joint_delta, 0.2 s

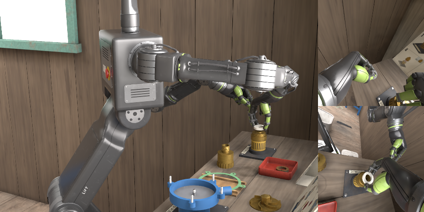R joints 87 37 -100 83 125 -60 -71, 479 -100 116, 1 1 -100, -25 97 1, 36, tips 15 19 124, 24 71 125, 6 70 125, -10 42 60, -22 40 54. L joints 28 21 -42 119 1 -78 100, 518 42 148, 41 -60 -69, -83 -56 0, 0, tips 16 -35 125, 17 -56 127, 6 -45 63, -10 -43 56, -22 -42 51. Torso joints 434. Base. Camera -317 -1534 641, 26 93 -27, 96 -28 -2

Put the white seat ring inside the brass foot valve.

R494498500499497505499485t501507499i500496499m500497499r500499501l500500500 L500500500500500500500499t502483495i502518494m500500500r500500500l500500500 B500500500
